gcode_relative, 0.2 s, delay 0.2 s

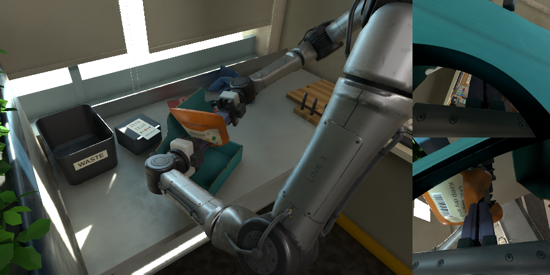R 397 79 175, -7 98 -17, -17 -18 -97, 2. L 402 159 151, 2 -99 -17, 18 -16 97, 2. Camera 46 661 683, 43 -64 -64, -83 -56 1

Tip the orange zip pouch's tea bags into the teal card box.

T1 G91 G1 X0.2 Y0.0 Z-14.0 A0.1 B0.1 C-0.3 S0.0
T2 G91 G1 X-0.4 Y-0.7 Z14.5 A0.0 B0.0 C0.0 S0.0
